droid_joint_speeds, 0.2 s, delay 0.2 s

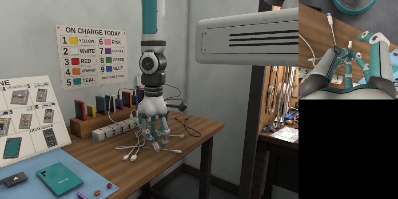R joints -14 48 132 -1 1 -42, 384 79 70, 0 0 -100, 54 84 0, 1, tips 0 -6 144, 48 -16 147, 5 6 145, -6 10 146, -9 -1 146. Torso joints 851. Base. Camera -31 560 354, 65 -72 -23, -74 -67 -1

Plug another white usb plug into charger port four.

[0.45, -0.21, -0.18, -0.65, 0.33, 0.49, 1.00, 0.000, 0.000, 0.000, 0.000, 0.000, 0.000, 0.000, 0.000, 0.000, 0.000, 0.000, 0.000, 0.000, 0.000, 0.000, -0.001, 0.000, 0.000, 0.00]
